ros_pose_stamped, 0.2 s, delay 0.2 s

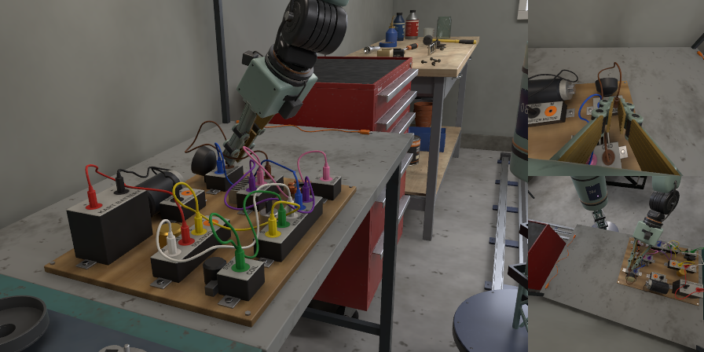R 884 27 84, 38 -50 -78, -79 -61 1, 11. Base. Camera 1008 1030 397, -17 -92 -34, -98 20 -5
pose: {position: {x: 0.8839, y: 0.0267, z: 0.0844}, orientation: {x: 0.847, y: -0.413, z: 0.297, w: 0.153}}
gripper: {position: 0.0113}
base: {forward: 0.0000, left: 0.0000, turn_left: 0.000}

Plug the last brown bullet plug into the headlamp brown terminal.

pose: {position: {x: 0.8838, y: 0.0269, z: 0.0731}, orientation: {x: 0.847, y: -0.412, z: 0.298, w: 0.153}}
gripper: {position: 0.0005}
base: {forward: 0.0000, left: -0.0001, turn_left: 0.000}
